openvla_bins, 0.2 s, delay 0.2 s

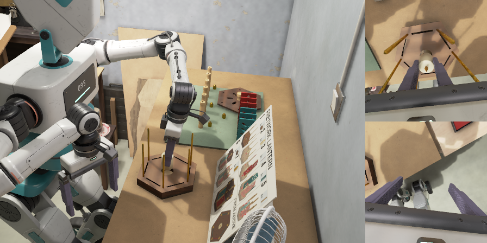R -242 206 1103, -4 83 56, -71 37 -59, 128. L -48 121 1351, -18 80 58, -14 56 -82, 38. Base. Camera 948, 4 -83 -56

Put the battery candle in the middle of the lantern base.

128 128 128 128 128 128 255 128 128 128 128 128 128 56 128 128 128
